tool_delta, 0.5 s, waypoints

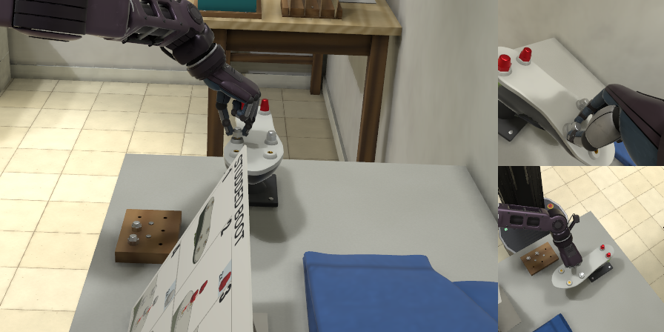R 5 527 1255, 1 100 0, 100 -1 0, 6, tips 13 25 105, 13 50 106, 6 38 53, -9 36 47, -18 35 43. Base. Camera 1499, 2 43 90, 100 -4 0

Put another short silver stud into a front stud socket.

R500500502500500500509t499495500i500509499m500499507r500498505l500498504 B500500500
